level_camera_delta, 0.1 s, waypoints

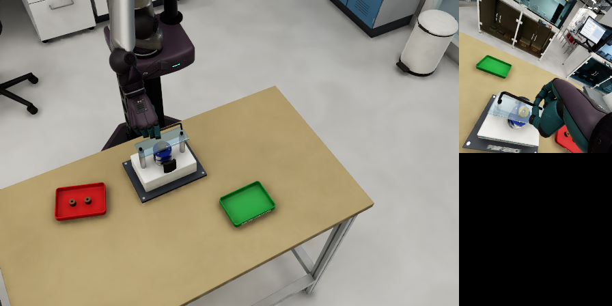R -159 1067 853, 19 98 -2, 31 -8 -95, 0, tips 17 38 105, 19 52 107, 7 45 63, -10 43 56, -22 42 51. Base. Camera 1255, 4 80 60, 100 -5 0

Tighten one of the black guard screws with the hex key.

R500473500500499500501t502511494i503489493m500500500r500500500l501499501 B500500500
